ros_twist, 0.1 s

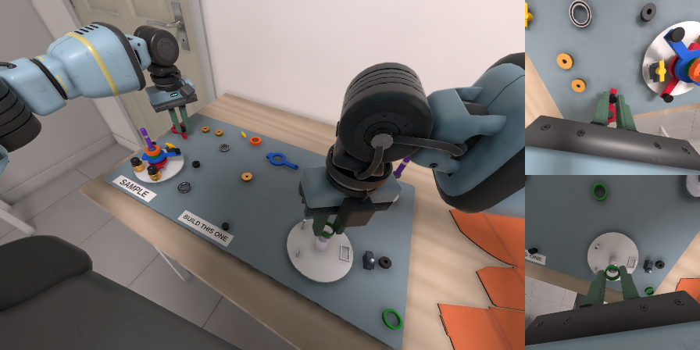R 422 -4 97, 0 0 -100, 46 -89 -1, 25. L 617 444 52, 0 1 -100, -83 55 0, 13. Base. Head 22 47. Camera 218 30 410, 63 26 -73, 38 -93 0

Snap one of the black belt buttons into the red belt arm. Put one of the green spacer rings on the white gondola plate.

right_twist: {linear: {x: -0.003, y: -0.006, z: -0.030}, angular: {x: 0.00, y: 0.00, z: 0.00}}
right_gripper: {position: 0.019}
left_twist: {linear: {x: -0.008, y: 0.009, z: -0.035}, angular: {x: -0.04, y: -0.02, z: 0.00}}
left_gripper: {position: 0.006}
cmd_vel: {linear: {x: 0.000, y: 0.000}, angular: {z: 0.00}}
head: {pan: 0.00, tilt: 0.00}
